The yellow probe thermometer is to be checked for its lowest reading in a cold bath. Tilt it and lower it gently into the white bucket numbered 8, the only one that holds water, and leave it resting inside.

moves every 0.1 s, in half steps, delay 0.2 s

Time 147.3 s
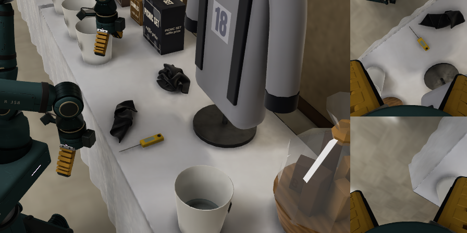C540 R440706449500600500533500594087e360640427 L449682556500600500533500594087e365638565

hold
L507514504500502500500
L519534512500506500500
L534556520500518500500
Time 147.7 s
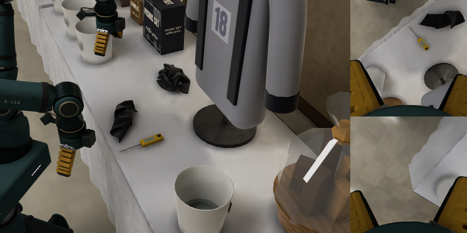C540 R440706449500600500533500594087e360640427 L449682556500600500533500594087e365638565

L546576525500536500500
L551588530500554500500
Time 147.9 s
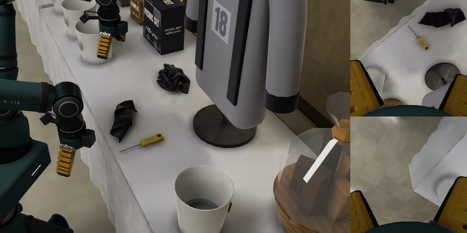C540 R439706449500600500533500594087e360640427 L451685557500600500535500594087e367638565

L551590530500566498500
L549592529497572497500
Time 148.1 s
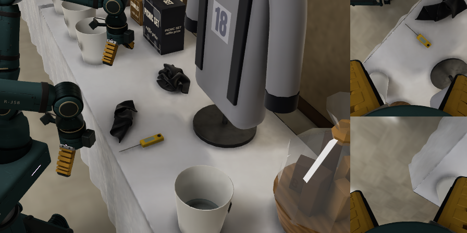C540 R440706449500600500533500594087e360640427 L457696561500600500551500586087e372638565

L548594527495574495500
L548598527492576494500
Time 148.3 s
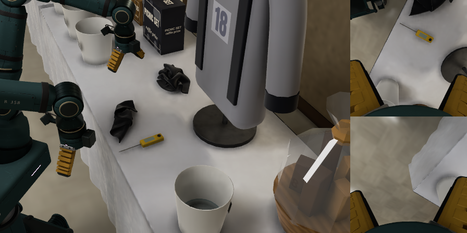C540 R440706449500600500533500594087e360640427 L463706564500600499571500570087e378639565

L546598527490574494500
L544596526486574495500
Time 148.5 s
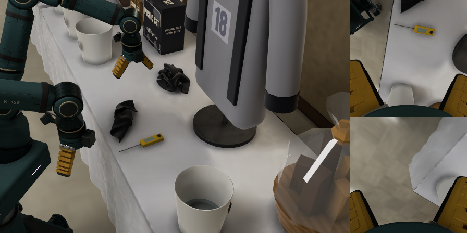C540 R439706449500600500533500594087e360640427 L467714566500600498585501553087e385641565

L543600524484576496473
L541600523483574498500
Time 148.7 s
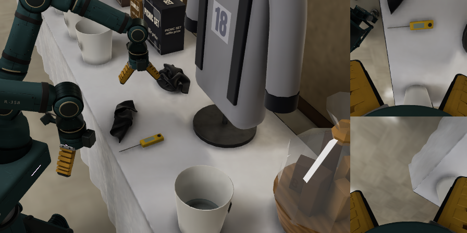C540 R439706449500600500533500594087e360640427 L473727570500600492598501520087e393644565

L536600522484572500500
L535604522484574504500
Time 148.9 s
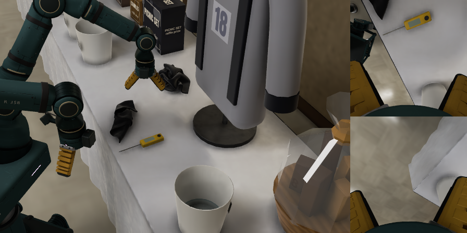C540 R440706449500600500533500594087e359640427 L477738572498599486600501492086e403648566

L532604519485574506500
L529604515485572508500
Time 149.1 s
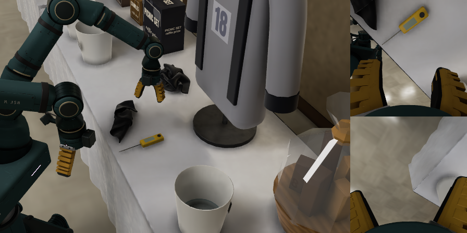C540 R439706449500600500533500594087e359640427 L481749575492598481594501465061e412655569

L526604514490570509500
L522600513493556506500
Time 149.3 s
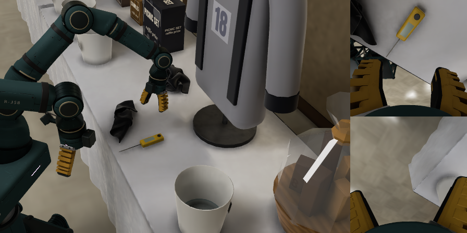C540 R440706449500600500533500594087e359640427 L485761577483596479580501440061e422665572

L517596510495538505500
L512582507497522503500
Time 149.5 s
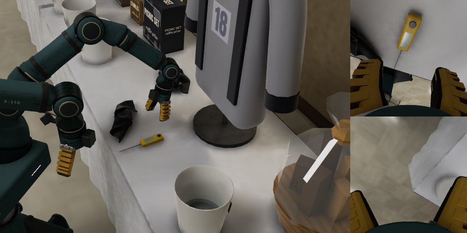C540 R440706449500600500533500594087e360640427 L488772578475595481562501422061e430676574

L508564506
L505538503
